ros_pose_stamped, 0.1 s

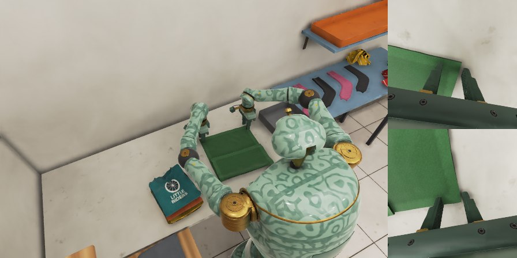R 610 -152 826, -7 1 -100, 99 -11 -7, 36. L 643 115 827, -7 0 -100, 99 -11 -7, 36. Base. Camera -164 470 1914, 62 -24 -75, -42 -90 -6
right_pose: {position: {x: 0.6102, y: -0.1519, z: 0.8260}, orientation: {x: -0.744, y: -0.667, z: 0.024, w: 0.028}}
right_gripper: {position: 0.0363}
left_pose: {position: {x: 0.6426, y: 0.1155, z: 0.8272}, orientation: {x: -0.743, y: -0.668, z: 0.024, w: 0.023}}
left_gripper: {position: 0.0362}
base: {forward: 0.0000, left: 0.0000, turn_left: 0.000}

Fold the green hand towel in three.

right_pose: {position: {x: 0.6102, y: -0.1527, z: 0.8202}, orientation: {x: -0.744, y: -0.667, z: 0.024, w: 0.028}}
left_pose: {position: {x: 0.6425, y: 0.1147, z: 0.8225}, orientation: {x: -0.743, y: -0.668, z: 0.024, w: 0.022}}
base: {forward: -0.0001, left: 0.0000, turn_left: 0.000}
